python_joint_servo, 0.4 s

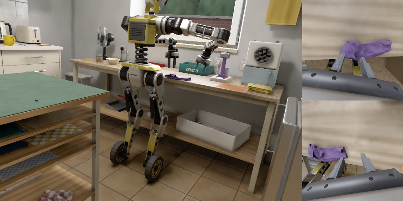R joints 57 77 -79 115 88 -65 19, 349 -295 863, -1 26 -96, 26 -93 -26, 49. L joints 64 8 -87 104 65 -90 81, 319 -61 875, 0 -9 -100, -21 -97 9, 46. Torso joints 438. Base. Camera -1410 -961 1121, 82 51 -28, 55 -83 8
right.servo_j([0.994, 1.347, -1.373, 2.000, 1.530, -1.139, 0.336])
right.gripper.move(0.049)
left.servo_j([1.123, 0.146, -1.511, 1.814, 1.131, -1.576, 1.422])
left.gripper.move(0.046)
torso.move(0.438)
base.move(0.000, 0.000, 0.000)

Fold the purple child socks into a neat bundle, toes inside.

right.servo_j([0.989, 1.351, -1.373, 1.990, 1.540, -1.129, 0.319])
left.servo_j([1.082, 0.109, -1.543, 1.754, 1.083, -1.549, 1.456])
